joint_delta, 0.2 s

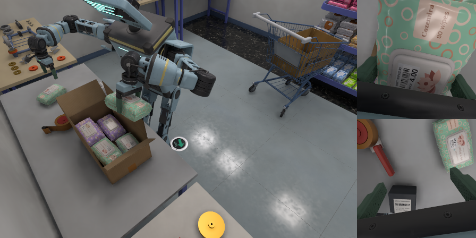R joints 132 85 -112 105 92 -88 20, 410 -501 268, 7 1 -100, 0 -100 -1, 110. L joints 127 59 -81 117 96 -99 -32, 445 280 428, 30 -1 -95, 95 -1 30, 97. Torso joints 472. Base. Camera 889 876 1098, -55 -40 -73, -58 82 -1

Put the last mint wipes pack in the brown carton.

R445491482396495546435500 L501500501499501499500496 B500500500
